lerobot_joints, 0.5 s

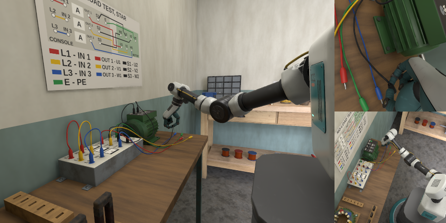R joints 65 26 50 29 -92 -60, 630 -464 48, -8 -29 -95, 73 64 -25, 0, tips 18 36 105, 19 56 108, 6 45 63, -10 43 56, -22 42 51. Torso joints 246. Base. Camera 176 367 306, 50 -85 -17, -86 -51 -2
{"j1.pos": 65.4, "j2.pos": 26.2, "j3.pos": 50.3, "j4.pos": 29.1, "j5.pos": -91.6, "j6.pos": -60.0, "grip.pos": 0, "thumb_x.pos": 17.7, "thumb_y.pos": 36.2, "thumb_z.pos": 104.8, "index_x.pos": 19.2, "index_y.pos": 56.2, "index_z.pos": 107.7, "middle_x.pos": 6.2, "middle_y.pos": 44.6, "middle_z.pos": 63.1, "ring_x.pos": -9.7, "ring_y.pos": 42.8, "ring_z.pos": 56.2, "little_x.pos": -21.7, "little_y.pos": 41.5, "little_z.pos": 51.4, "t1.pos": 245.7, "forward.pos": 0.0, "left.pos": 0.0, "turn_left.pos": 0.0}

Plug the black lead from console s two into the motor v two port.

{"j1.pos": 66.9, "j2.pos": 29.7, "j3.pos": 55.6, "j4.pos": 39.7, "j5.pos": -94.9, "j6.pos": -38.7, "grip.pos": 0, "thumb_x.pos": 19.5, "thumb_y.pos": 48.5, "thumb_z.pos": 99.4, "index_x.pos": 21.9, "index_y.pos": 42.2, "index_z.pos": 98.4, "middle_x.pos": 6.2, "middle_y.pos": 44.7, "middle_z.pos": 63.1, "ring_x.pos": -9.8, "ring_y.pos": 43.1, "ring_z.pos": 56.1, "little_x.pos": -21.0, "little_y.pos": 40.6, "little_z.pos": 51.9, "t1.pos": 245.7, "forward.pos": 0.0, "left.pos": 0.0, "turn_left.pos": 0.0}
